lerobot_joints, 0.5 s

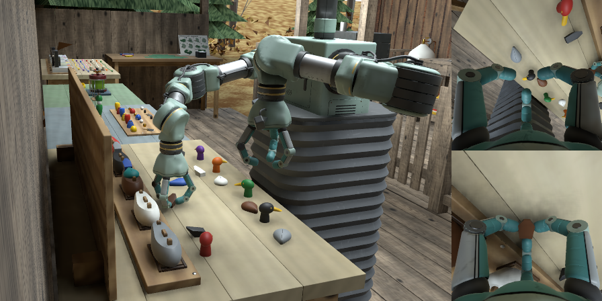R joints 80 -6 -98 62 -124 94 104, 524 98 4, 0 0 -100, -46 89 0, 26, tips 0 -22 132, 17 11 132, -18 11 132. L joints 98 72 -87 126 -123 120 3, 371 351 185, 0 0 -100, 98 -18 0, 39, tips 0 28 132, 23 -14 132, -24 -14 133. Torso joints 400. Base. Camera 829 1241 507, -36 -89 -28, -93 36 4
{"right_j1.pos": 80.1, "right_j2.pos": -5.8, "right_j3.pos": -98.1, "right_j4.pos": 62.3, "right_j5.pos": -124.1, "right_j6.pos": 94.1, "right_j7.pos": 103.7, "right_grip.pos": 18, "right_thumb_x.pos": 0.0, "right_thumb_y.pos": -21.8, "right_thumb_z.pos": 131.9, "right_index_x.pos": 17.4, "right_index_y.pos": 10.5, "right_index_z.pos": 132.2, "right_middle_x.pos": -18.3, "right_middle_y.pos": 10.8, "right_middle_z.pos": 131.5, "left_j1.pos": 97.8, "left_j2.pos": 71.9, "left_j3.pos": -86.9, "left_j4.pos": 125.6, "left_j5.pos": -122.9, "left_j6.pos": 119.9, "left_j7.pos": 3.3, "left_grip.pos": 27, "left_thumb_x.pos": 0.0, "left_thumb_y.pos": 27.5, "left_thumb_z.pos": 132.5, "left_index_x.pos": 23.5, "left_index_y.pos": -14.0, "left_index_z.pos": 132.3, "left_middle_x.pos": -23.5, "left_middle_y.pos": -14.0, "left_middle_z.pos": 132.5, "t1.pos": 400.4, "forward.pos": 0.0, "left.pos": 0.0, "turn_left.pos": 0.0}

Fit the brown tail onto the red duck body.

{"right_j1.pos": 82.8, "right_j2.pos": -4.7, "right_j3.pos": -97.5, "right_j4.pos": 64.8, "right_j5.pos": -123.0, "right_j6.pos": 96.2, "right_j7.pos": 103.8, "right_grip.pos": 17, "right_thumb_x.pos": 0.0, "right_thumb_y.pos": -20.5, "right_thumb_z.pos": 131.3, "right_index_x.pos": 15.9, "right_index_y.pos": 9.6, "right_index_z.pos": 131.6, "right_middle_x.pos": -17.1, "right_middle_y.pos": 10.3, "right_middle_z.pos": 131.1, "left_j1.pos": 97.8, "left_j2.pos": 71.9, "left_j3.pos": -86.9, "left_j4.pos": 125.6, "left_j5.pos": -122.9, "left_j6.pos": 120.0, "left_j7.pos": 3.3, "left_grip.pos": 28, "left_thumb_x.pos": 0.0, "left_thumb_y.pos": 27.9, "left_thumb_z.pos": 132.8, "left_index_x.pos": 23.7, "left_index_y.pos": -14.2, "left_index_z.pos": 132.5, "left_middle_x.pos": -23.8, "left_middle_y.pos": -14.3, "left_middle_z.pos": 132.7, "t1.pos": 400.4, "forward.pos": 0.0, "left.pos": 0.0, "turn_left.pos": 0.0}
